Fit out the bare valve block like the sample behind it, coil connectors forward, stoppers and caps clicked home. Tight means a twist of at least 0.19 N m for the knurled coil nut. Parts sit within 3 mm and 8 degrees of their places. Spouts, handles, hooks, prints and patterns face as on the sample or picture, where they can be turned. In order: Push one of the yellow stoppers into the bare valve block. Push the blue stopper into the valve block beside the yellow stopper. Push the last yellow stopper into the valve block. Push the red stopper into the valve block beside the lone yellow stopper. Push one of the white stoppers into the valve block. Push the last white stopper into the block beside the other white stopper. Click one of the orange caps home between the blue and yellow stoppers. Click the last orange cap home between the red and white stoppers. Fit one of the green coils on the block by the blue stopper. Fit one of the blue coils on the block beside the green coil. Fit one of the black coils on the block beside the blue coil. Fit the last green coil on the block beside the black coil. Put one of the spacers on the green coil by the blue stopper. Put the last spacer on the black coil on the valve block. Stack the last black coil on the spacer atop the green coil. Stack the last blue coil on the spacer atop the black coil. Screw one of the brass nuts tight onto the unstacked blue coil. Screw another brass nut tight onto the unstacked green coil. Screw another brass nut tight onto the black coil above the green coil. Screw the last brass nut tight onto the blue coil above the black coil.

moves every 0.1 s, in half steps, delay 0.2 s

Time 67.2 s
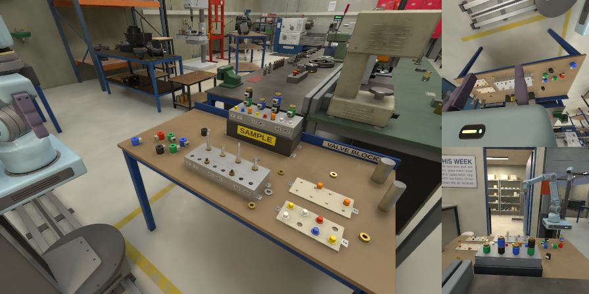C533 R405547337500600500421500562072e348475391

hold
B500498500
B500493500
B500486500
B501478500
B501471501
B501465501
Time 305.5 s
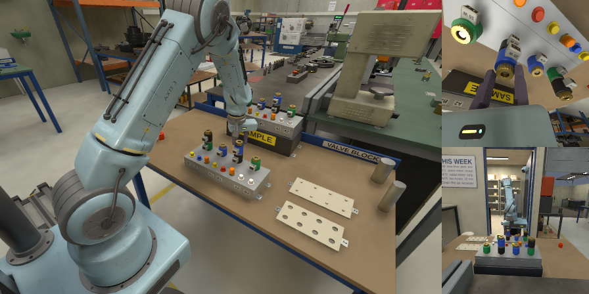C533 R515608414500600500406500467035e493501359

R512500491500390500500
R514500492500390500500
R514500497500394500500
R513500501500396500500
R513502505500394500500
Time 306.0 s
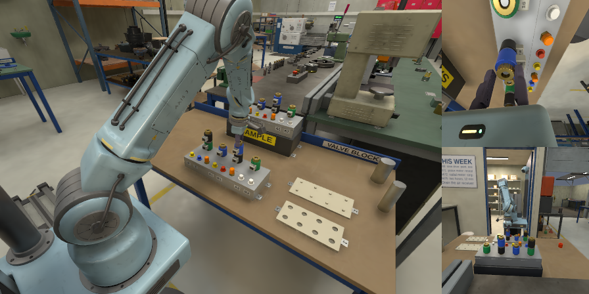C533 R518608411500600500471500404035e500503353

R511500504500414500465
R507500504500456500500
hold
hold
hold
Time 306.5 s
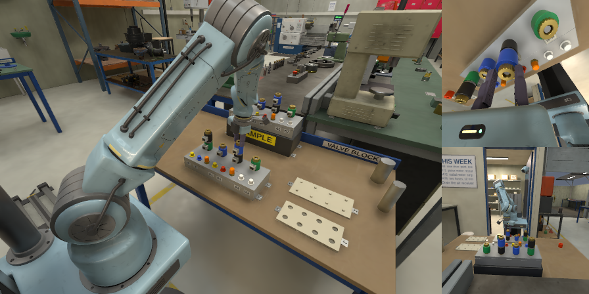C533 R521608412500600500547500412027e507507349

hold
R497500498500520500500
R492502498500562500500
R488502497500594500500
R487502499500606500500
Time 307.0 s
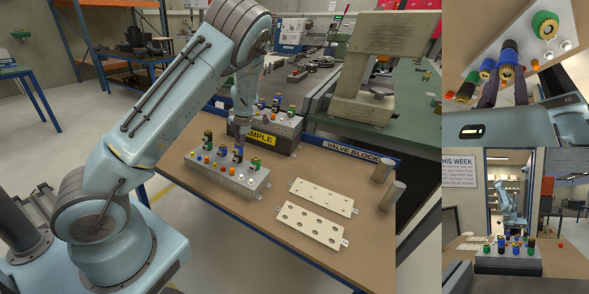C533 R520608412500600500536500407026e505506351

R486502503500608500500
R487502506502610501500
R488502509502612501500e471490522
R489502510500612500500
R492502514499612502500
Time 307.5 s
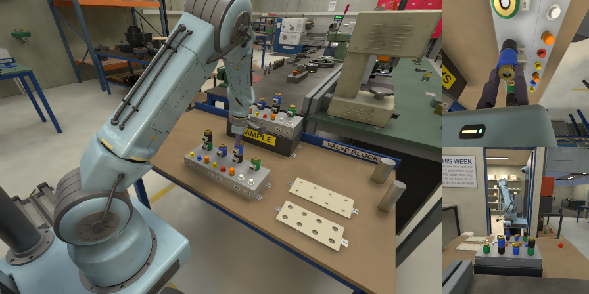C533 R518608412500600500450500414026e498502355

R494502515499612502500
R496502514500612500500
R500502516500610500500
R502502515501610503500
R505502515501612503500
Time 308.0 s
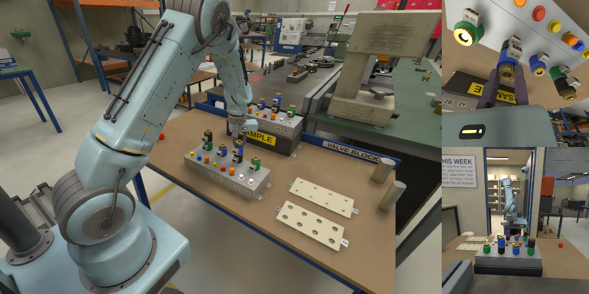C533 R516608415500600500401500512026e487501364

R509502512499612502500
R510502511500612500500
R512504507502612501500
R513504505502612501500
R515504502500612500500
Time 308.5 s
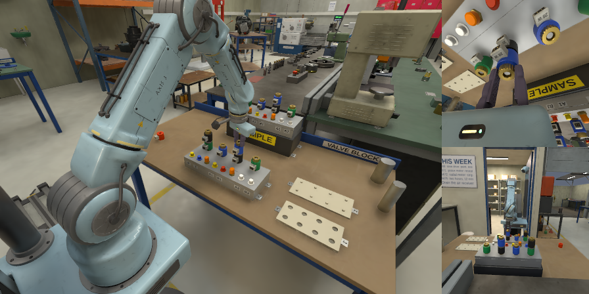C533 R517608418500600500452500588026e481502371

R514504499500612500500
R514504497502612501500
R513504494500614500500
R510504492500612500500
R509504489500612500500
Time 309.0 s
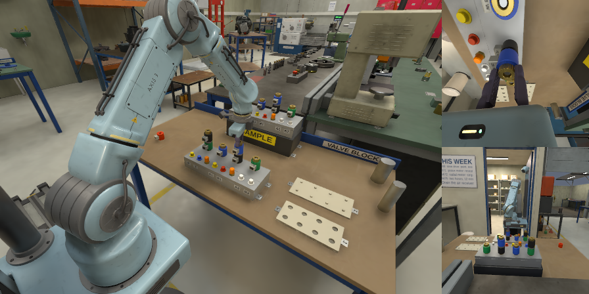C533 R521608418500600500561500579026e472505379

R505504487500606500500
R503504488500594500500
R501504491500578500500e482508515
R499504495500556500500
R500502496500538500500
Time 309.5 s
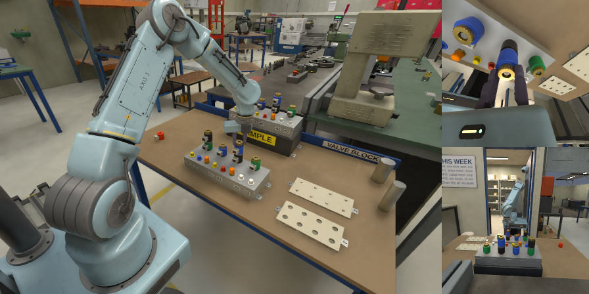C533 R523608415500600500600500504028e466507384

R500502496500526500500
R499502497500516500500
hold
hold
R500502500500502500510
